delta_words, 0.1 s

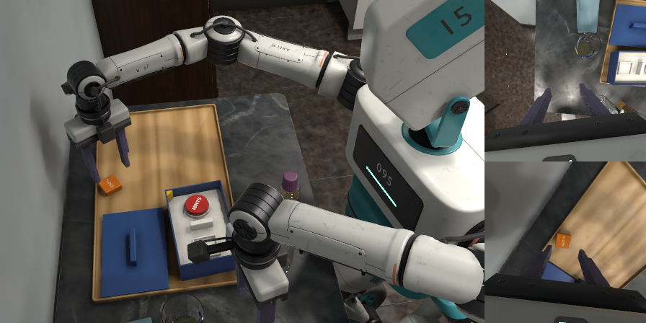R -303 966 862, 1 100 0, 79 -1 62, 66. L 20 850 450, 0 100 0, -38 0 92, 70. Base. Camera 1047, 0 74 67, 100 0 0

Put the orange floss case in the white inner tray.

R left 13 down 18 away 5 cw 1 tipleft 1 L right 0 tipaway 0 B500500500
